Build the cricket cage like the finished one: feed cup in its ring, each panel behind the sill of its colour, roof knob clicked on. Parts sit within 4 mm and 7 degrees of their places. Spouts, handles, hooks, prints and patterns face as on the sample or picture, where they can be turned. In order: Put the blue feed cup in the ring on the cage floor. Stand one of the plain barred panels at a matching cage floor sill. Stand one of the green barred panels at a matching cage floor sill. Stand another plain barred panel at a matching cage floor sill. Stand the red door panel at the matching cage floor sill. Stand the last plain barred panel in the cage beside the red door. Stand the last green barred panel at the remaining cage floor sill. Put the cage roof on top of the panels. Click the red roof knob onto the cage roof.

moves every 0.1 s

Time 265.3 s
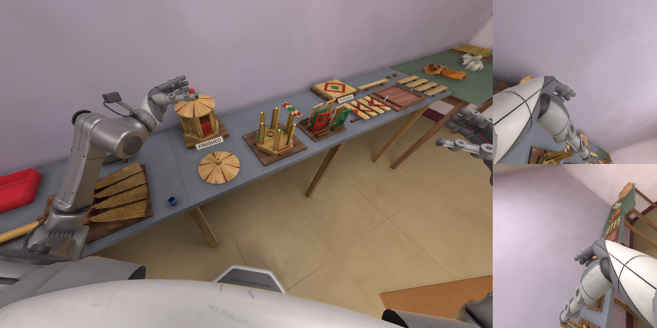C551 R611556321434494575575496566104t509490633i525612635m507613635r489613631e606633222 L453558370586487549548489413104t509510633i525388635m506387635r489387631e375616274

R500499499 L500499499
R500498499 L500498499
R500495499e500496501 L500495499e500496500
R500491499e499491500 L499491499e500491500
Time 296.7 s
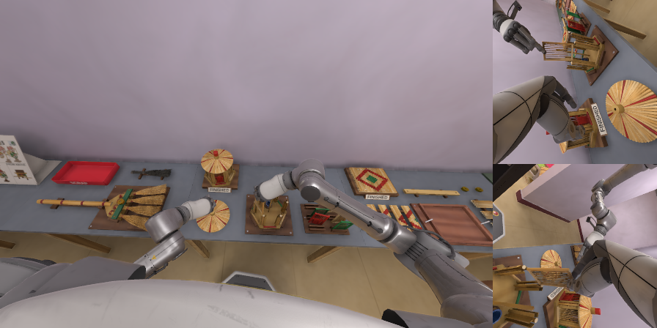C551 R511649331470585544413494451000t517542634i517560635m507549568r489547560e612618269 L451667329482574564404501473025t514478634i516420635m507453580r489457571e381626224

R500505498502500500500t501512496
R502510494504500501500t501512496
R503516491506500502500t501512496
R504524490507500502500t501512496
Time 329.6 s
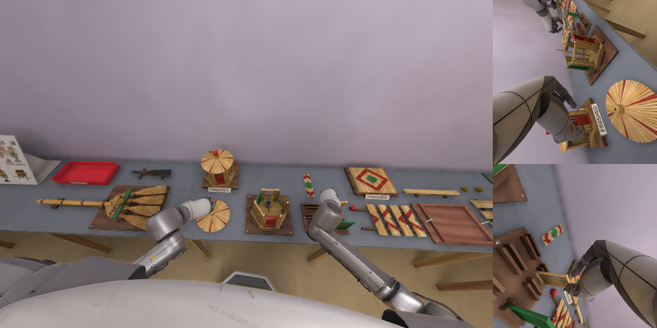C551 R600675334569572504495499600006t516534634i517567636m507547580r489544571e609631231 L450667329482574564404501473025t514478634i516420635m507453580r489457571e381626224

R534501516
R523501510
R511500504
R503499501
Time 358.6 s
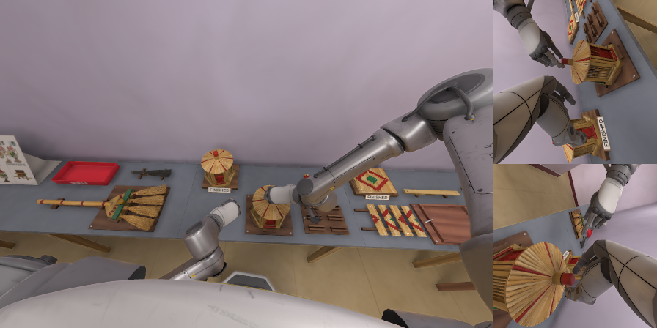C551 R526657335495579561400500492021t514526635i517576635m507548574r489544567e598542317 L475660320469574559411500454042t512489634i516409636m507453580r489457571e401638229

R500487500495500500500m500499504r500499503
R504488501490499500500i500499500m500500502r500500502
R509489502487499500500m500500502e499475497
R512494502485500500500m500500502r500500501e497478498
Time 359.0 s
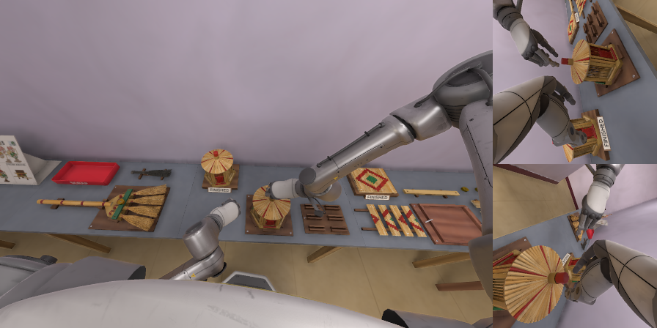C551 R528653336494586551400498491021t514525635i517577635m507547579r489544571e598532316 L475660320469574559411500454042t512489634i516409636m507453580r489457571e401638229

R513499502485500500500e501487497
R512502502488500500500e504496497
R510502500492500500500e506498497
R506503499e503502499
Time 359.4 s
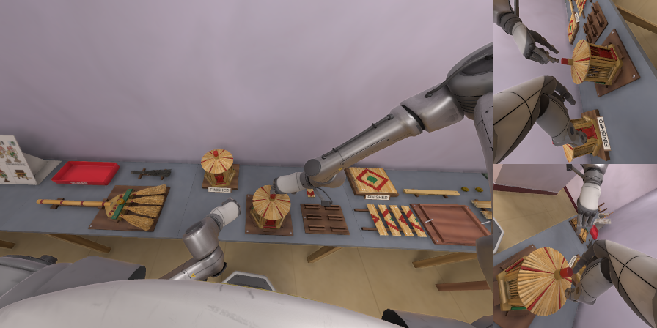C551 R532653336494593536400497492021t514525635i517577635m507547580r489543571e599528315 L475659320469574559411500454042t512489634i516409636m507453580r489457571e401638229

R502504499499500500500e499505501
R500505499
R500505499
R500507499
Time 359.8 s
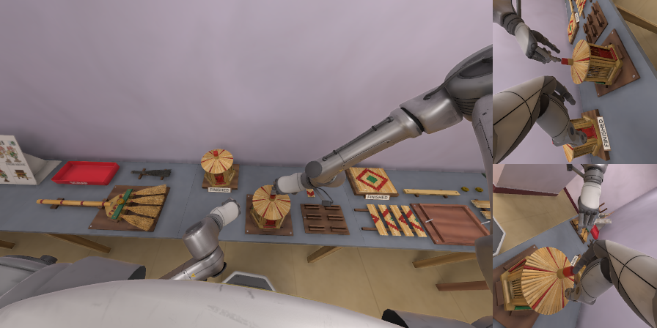C551 R533655336494594534400497492020t514525635i516576635m507547580r489543571e600530315 L475659320469574559411500454042t512489634i516409636m507453580r489457571e401638230

R501509500i500501501
R502511500
R503513500
R503515501
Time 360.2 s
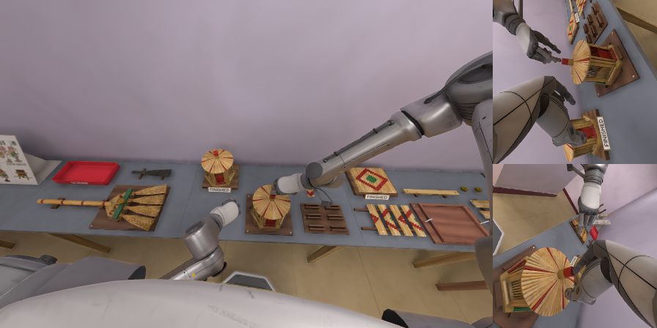C551 R533656337492594535400495491020t514525635i516575634m507547580r489543571e602532316 L475659321469574560411500454042t512489634i516409636m507453580r489457571e401638231

R503517501i501502502
hold
Ri501503502
hold
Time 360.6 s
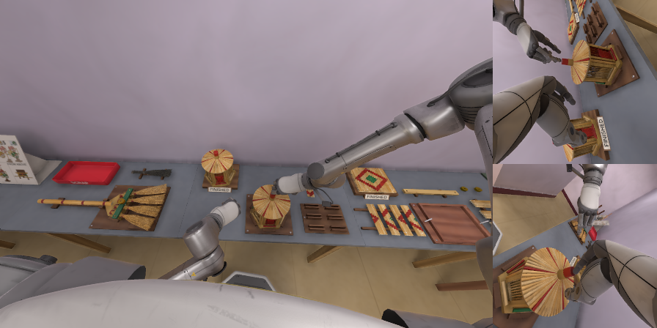C551 R533656337491593535401494491020t514525635i516575634m507547580r489543571e604533315 L475659321469574560411500454042t512489634i516409636m507453580r489457571e401638232

R502517501i501503502
hold
R502512501i502503503
R502506501i502504503
